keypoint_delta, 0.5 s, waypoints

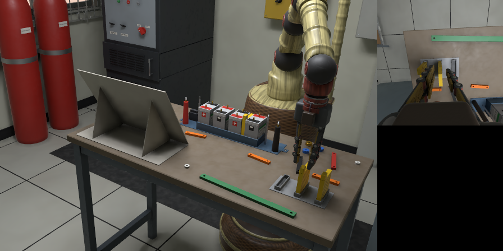R 362 577 1023, -1 100 -1, -82 -1 57, 33. Base. Camera 713, 1 42 91, 100 -2 0

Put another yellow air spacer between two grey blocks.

R499522499473501519528501482 B500500500
